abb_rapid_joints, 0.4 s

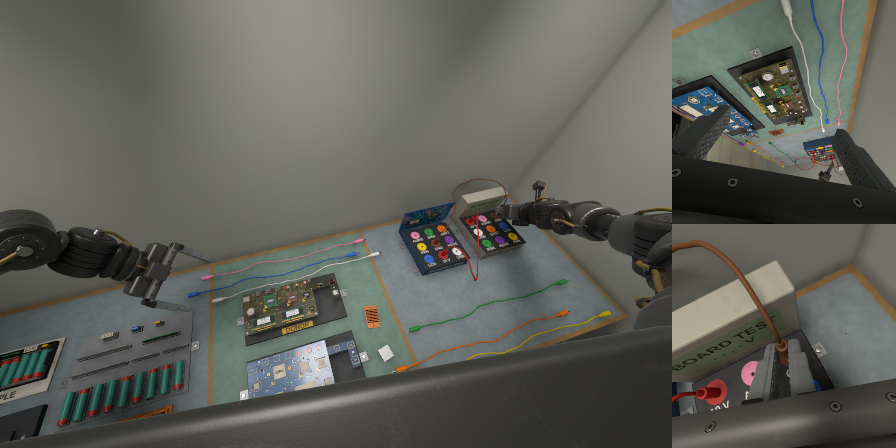R joints 56 60 -100 49 -4 6 100, 607 -688 88, 69 -10 -72, -15 -99 0, 11. L joints 74 66 -94 114 -50 11 20, 420 290 204, 0 -57 -82, 90 -35 24, 110. Torso joints 877. Base. Head -9 53. Camera 124 -11 765, 60 -9 -80, -15 -99 0
T_ROB_R: MoveAbsJ [55.6,60.3,-99.6,49.1,-3.9,5.9,100.1], vmax, fine, tool0;
T_ROB_R: g_MoveTo 11.3;
T_ROB_L: MoveAbsJ [73.7,66.3,-94.3,113.9,-50.0,11.1,20.3], vmax, fine, tool0;
T_ROB_L: g_MoveTo 110.0;
Set_torso [877.2];
Set_base [0.0,0.0,0.0];
Set_head [-8.5,52.8];

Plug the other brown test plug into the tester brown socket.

T_ROB_R: MoveAbsJ [55.3,60.1,-99.5,48.7,-3.8,6.1,100.1], vmax, fine, tool0;
T_ROB_R: g_MoveTo 0.0;
T_ROB_L: MoveAbsJ [73.7,66.2,-94.3,113.8,-50.0,11.2,20.2], vmax, fine, tool0;
Set_base [0.1,0.0,0.0];
